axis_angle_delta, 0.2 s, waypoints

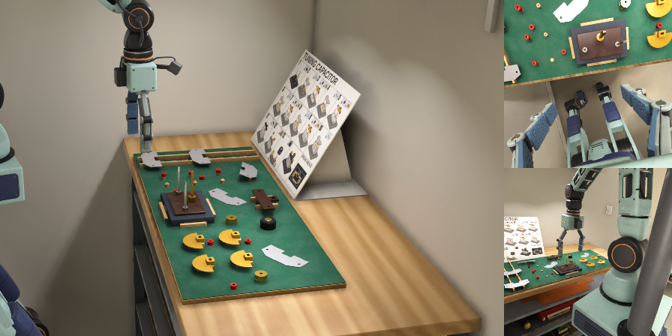R 366 -89 178, -1 -1 -100, -12 -99 1, 116. Base. Camera -244 -1776 851, 44 81 -38, 89 -46 3

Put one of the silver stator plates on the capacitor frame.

position: 2.4 4.6 -2.0; rotation: 0.44 -0.09 -0.89 1.1
base: 0.0 0.0 0.0
